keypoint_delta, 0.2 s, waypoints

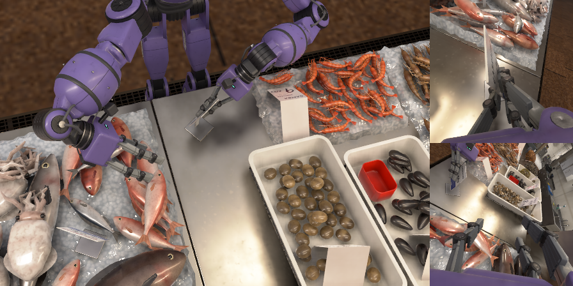R -55 1180 467, 79 61 -3, 37 -51 -78, 80. L 109 1415 722, -62 68 -40, -73 -31 61, 3. Camera 2509, 9 91 40, 100 -10 0

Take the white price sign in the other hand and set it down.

R500500500500500500500500500 L500500500484494513517508487
